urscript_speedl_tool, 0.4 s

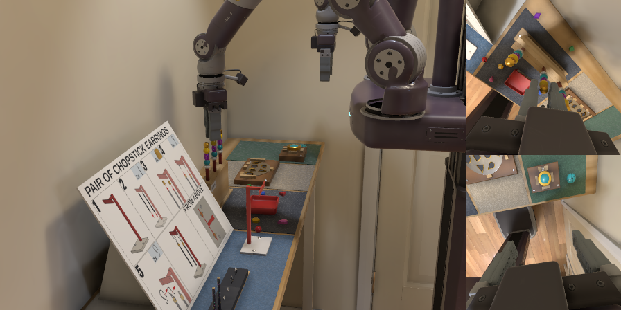R 277 307 1691, 1 100 0, 23 0 97, 94. L -59 393 1359, 0 100 0, -35 0 94, 20. Base. Camera 1389, -1 31 95, 100 2 0

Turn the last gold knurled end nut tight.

speedl(in_tool([0.000, 0.000, 0.000, 0.00, 0.00, 0.00]), a=5) # right
rq_move(0) # right
speedl(in_tool([0.000, 0.001, 0.000, 0.00, 0.01, -2.09]), a=5) # left
rq_move(202) # left
set_base([0.000, 0.000, 0.000])
